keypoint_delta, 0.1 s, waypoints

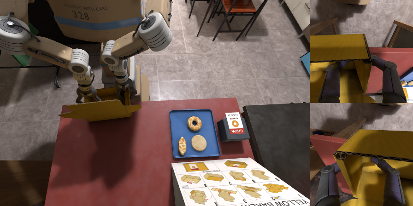R -326 775 288, -15 94 -30, 98 19 9, 46, tips 0 -31 146, 0 32 147. L -118 767 337, 9 96 -28, 99 -4 17, 23, tips 0 17 145, 0 -23 146. Base. Camera 800, 4 93 37, 100 -5 0

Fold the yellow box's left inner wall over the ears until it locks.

R501507501477495497521504502t500500500i500522502 L500500500488499497518499502t500491497i500517495 B500500500
